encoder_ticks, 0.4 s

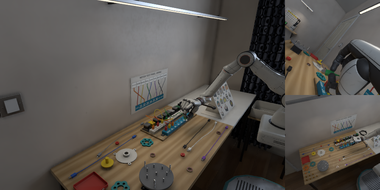R joints 4 48 103 -55 -95 54, 637 236 128, 23 69 -68, 12 68 73, 0, tips 24 51 154, 27 79 157, 9 64 89, -15 61 79, -31 60 72. Torso joints 536. Base. Camera 212 1317 717, 56 -75 -35, -80 -60 1
2095,2596,3218,1422,967,2658,0,24,51,154,27,79,157,9,64,89,-15,61,79,-31,60,72,536,0,0,2048

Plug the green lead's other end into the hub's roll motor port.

2029,2551,3406,1788,956,2375,0,27,64,148,29,68,150,9,64,89,-15,62,79,-30,60,72,536,0,0,2048
